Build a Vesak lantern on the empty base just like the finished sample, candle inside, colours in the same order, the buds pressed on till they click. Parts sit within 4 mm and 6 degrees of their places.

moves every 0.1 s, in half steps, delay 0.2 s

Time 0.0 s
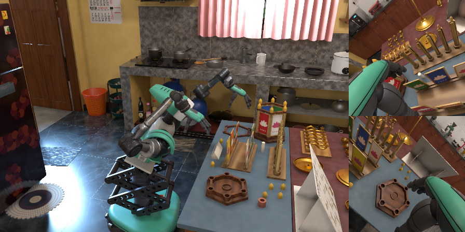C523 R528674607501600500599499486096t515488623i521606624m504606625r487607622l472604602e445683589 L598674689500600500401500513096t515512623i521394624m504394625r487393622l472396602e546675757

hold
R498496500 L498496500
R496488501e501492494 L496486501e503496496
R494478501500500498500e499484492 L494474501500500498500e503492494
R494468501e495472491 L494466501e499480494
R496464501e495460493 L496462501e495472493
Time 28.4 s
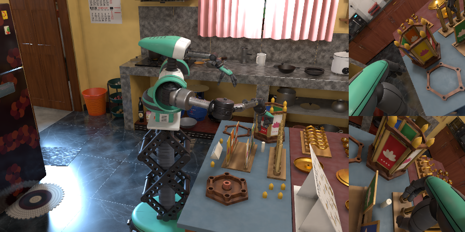C523 R638710684500600500575500566038t515520624i524573625m506573625r490540566l479539560e563646610 L593672787500600500405499531096t515512623i521394624m504394625r487393622l472396602e490619818

R509572507
R504554499
R500538498
R500520498
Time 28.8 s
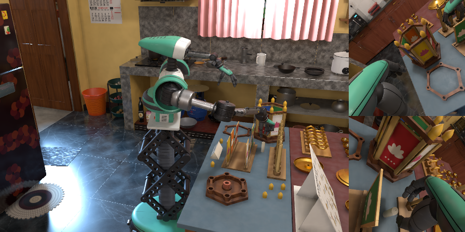C523 R641726689500600500575500567038t515520624i524573625m506573625r490540566l479539560e564654618 L593672787500600500405499531096t515512623i521394624m504394625r487393622l472396602e490620818

R500508498500498498500
hold
hold
R502514498500502500500
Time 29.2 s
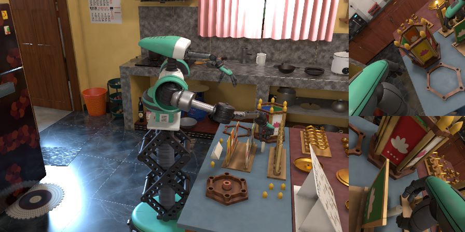C523 R641729689501600500574499567038t515520624i524573625m506573625r490540566l479539560e564656619 L593672787500600500405500531096t515512623i521394624m504394625r487393622l472396602e490619818

R504528499
R502538500500502502500
R502540502
R500536500
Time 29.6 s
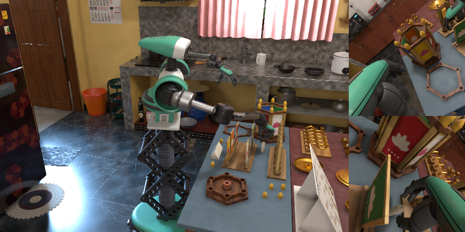C523 R642733688500600500575500567038t515520624i524573625m506573625r490540566l479539560e563658621 L593671787500600500405500531096t515512623i521394624m504394625r487393622l472396602e490620818

R500526500e496508512
R498512500e499500506
hold
hold
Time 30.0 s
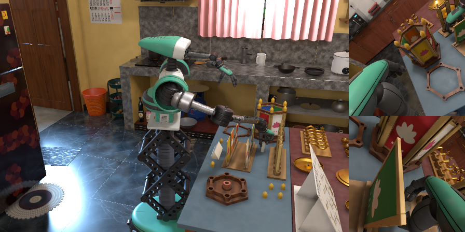C523 R642740688500600500575500566038t515520624i524573625m506573625r490540566l479539560e563661624 L593671787500600500405500531096t515512623i521394624m504394625r487393622l472396602e490619818

hold
Rt501507500i498496500m498494500
Rt500509501i498496501m497496501
Rt500509501i499496501m498496501
Rt501510500i500496501m499496501
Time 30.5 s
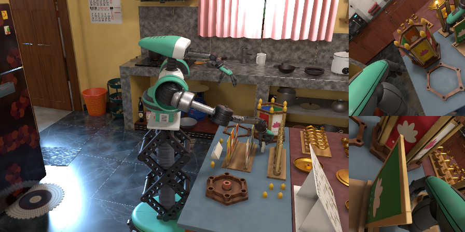C523 R642740688500600500575500566032t516523624i522571625m505570626r490540566l479539560e563661624 L593672787500600500405499531096t515512623i521394624m504394625r487393622l472396602e490619818

Ri500496500m500495500
Ri500496500m500494499
Ri499495500m501494499
Ri499495500m501494499
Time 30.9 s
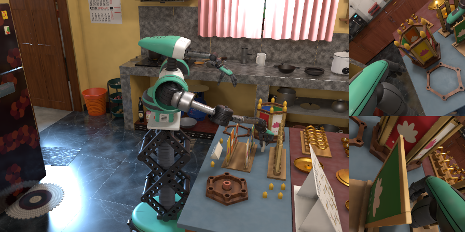C523 R642740688500600500575500566017t516534625i522567626m503565626r490540566l479539560e563661624 L593672787500600500405500531096t515512623i521394624m504394625r487393622l472396602e490619818

R500500500t500503499i499495499m500495499
Rt499505498i499493499m500494499
R500500500t499507498m500494498
Rt499509497m500493498
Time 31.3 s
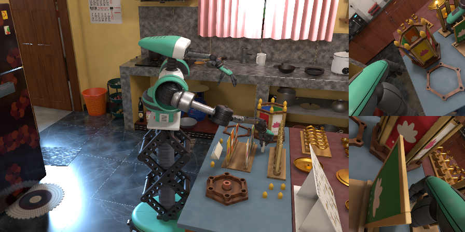C523 R642740688500600500575500566014t517533625i521563626m504560626r490540566l479539560e563661624 L593671787500600500405500531096t515512623i521394624m504394625r487393622l472396602e490619818

R500498500t499512497
R500490500t499515496m501494497
R500480500500502498500
R500478498
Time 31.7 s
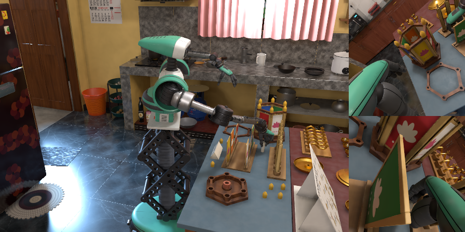C523 R642740688500600500575500566012t516533625i521562627m503558626r490540566l479539560e563661624 L593672787500600500405500531096t515512623i521394624m504394625r487393622l472396602e490619818

R500482498t497503499m500500499
R500488500t497504499m500499499
Rt497506498m500498498
Rt499509498m500496498
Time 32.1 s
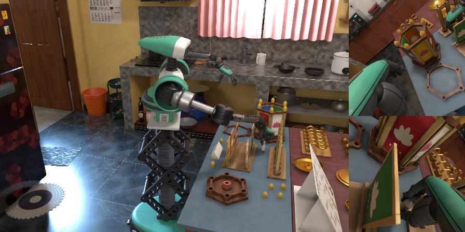C523 R642736688501600500575499566013t514533625i521562627m504560626r490540566l479539560e563659622 L593671787500600500405500531096t515512623i521394624m504394625r487393622l472396602e490619818

Rt501512496m500494497
R500498500t502514496m501493498
R500484500
R500466500
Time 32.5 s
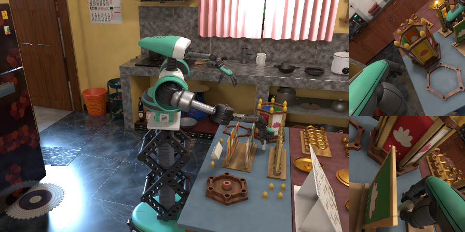C523 R642736688501600500575499566012t513533625i521562627m503560625r490540566l479539560e563659622 L593672787500600500405500531096t515512623i521394624m504394625r487393622l472396602e490619818

R496448501500498500500
R489434504t500503500m500497499
R483420506500498500500t500504499m500496498e504454470
R479412507500496500500t501506499m500494498e502450470
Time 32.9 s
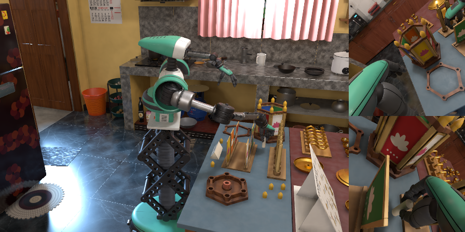C523 R642728689501600500575499566012t513534625i521562627m504560626r490540566l479539560e564654618 L593672787500600500405499531096t515512623i521394624m504394625r487393622l472396602e490619818

R476412509t502510497m500493497e500454474
R478416509500496502500t502512496m500492497e499458480
R480428509t502513496m501492496
R485442508
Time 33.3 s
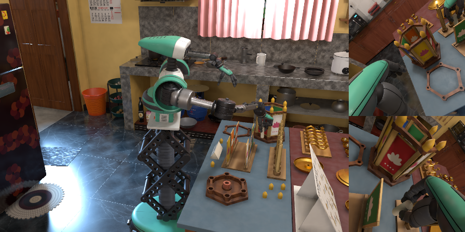C523 R637710690502600500574499568013t514532625i521561627m503559626r490540566l479539560e564644612 L593671787500600500405500531096t515512623i521394624m504394625r487393622l472396602e490619818

R487458506500498502500
R491468503
hold
R498494500
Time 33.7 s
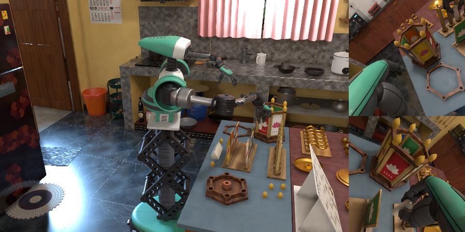C523 R634698692501600500572499569012t516533625i521562627m504558625r490540566l479539560e563639610 L593671787500600500405500531096t515512623i521394624m504394625r487393622l472396602e490619818

hold
hold
hold
B499495494
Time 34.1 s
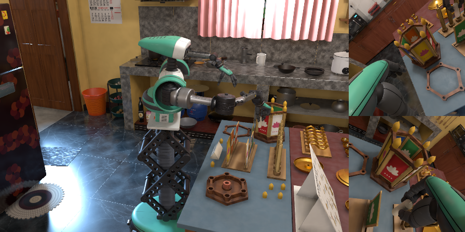C523 R634697692500600500572500569012t516533625i521562627m504558625r490540566l479539560e563639610 L593672787500600500405500531096t515512623i521394624m504394625r487393622l472396602e490619818

B498486483
B495476471
R500498488502500498500 B493468461
B491460451
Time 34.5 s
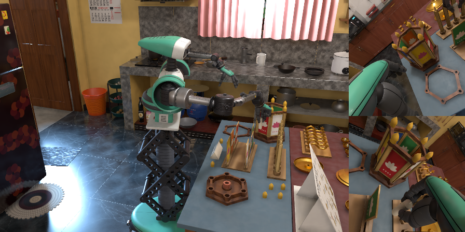C523 R632697681500600499575500566012t516533625i521562627m504558625r490540566l479539560e558639601 L597672779499600500406500535096t515512623i521394624m504394625r487393622l472396602e495619813

B490454443
B488449437
B487446434
B486445433
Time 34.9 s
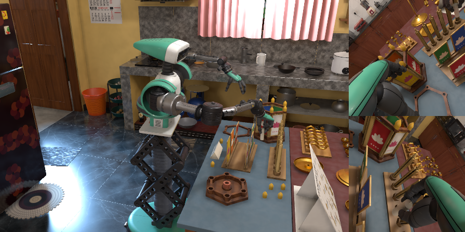C523 R623697639501600500585499553012t516533625i521562627m504558625r490540566l479539560e537639573 L603672741499600500413499550096t515512623i521394624m504394625r487393622l472396602e508619792

B487447434
B488450437
B490455444
B491461452
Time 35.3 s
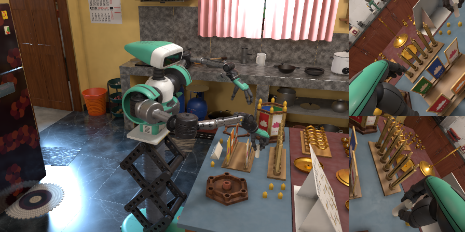C523 R602697592501600500594499535012t516533625i521562627m504558625r490540566l479539560e505639545 L602671696500600501424499566096t515512623i521394624m504394625r487393622l472396602e520619765

B493469462
B495478473
B498488485
hold
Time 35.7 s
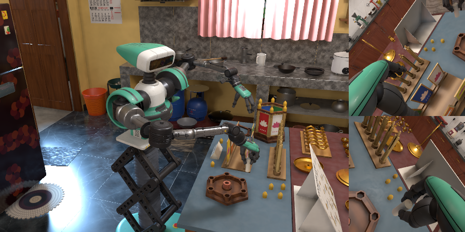C523 R586697567501600500597499524012t516533625i521562627m504558625r490540566l479539560e484639531 L598671669500600501433499574096t515512623i521394624m504394625r487393622l472396602e524619748

hold
hold
hold
hold
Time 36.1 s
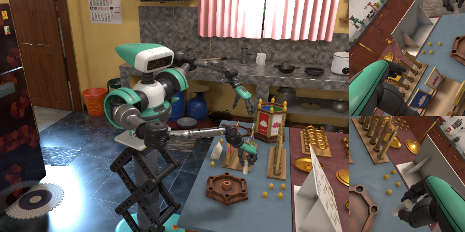C523 R585697566501600500597499523012t516533625i521562627m504558625r490540566l479539560e482639530 L598672669500600500433499574096t515512623i521394624m504394625r487393622l472396602e524619747

R489510508502498500500
R485522522502496500500
R477536533504494501500
R470542540506492499500
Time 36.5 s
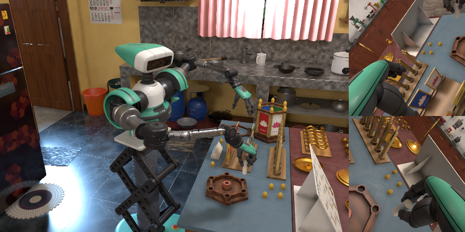C523 R583699567501600501597499525012t516533625i521562627m504558625r490540566l479539560e482640529 L598671668500600501433500574096t515512623i521394624m504394625r487393622l472396602e524619747

R463552547506492499500
R458558552508490499500
R458560554508490499500e492526499
R460558553508490499500
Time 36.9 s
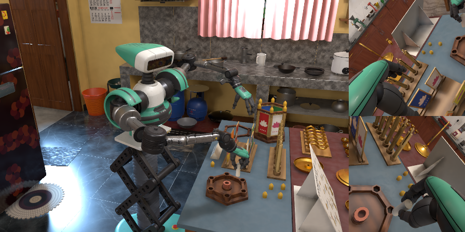C523 R576710577501600505595497530012t516533625i521562627m504558625r490540566l479539560e479646528 L598671668500600500433500574096t515512623i521394624m504394625r487393622l472396602e524619747

R467550544506492499500
R473542532504494501500
R483534520502496500500
R492528511502498500500
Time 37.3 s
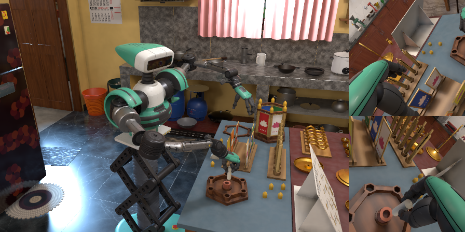C523 R569721586501600509593496536012t516533625i521562627m504558625r490540566l479539560e477651528 L598672668500600500433500574096t515512623i521394624m504394625r487393622l472396602e524619747

R497516504
hold
hold
hold
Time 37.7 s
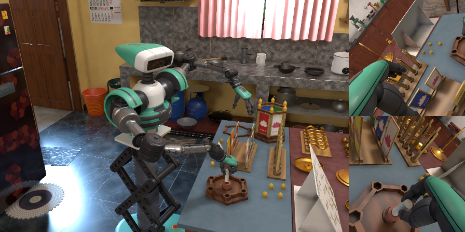C523 R568725588501599510593496537012t516533625i521562627m504558625r490540566l479539560e477654529 L598672668500600500433500574096t515512623i521394624m504394625r487393622l472396602e524619747

R500500498500500498500
R503504496501500496500
R502506498501500496500
R500506498499500496500
R500502498
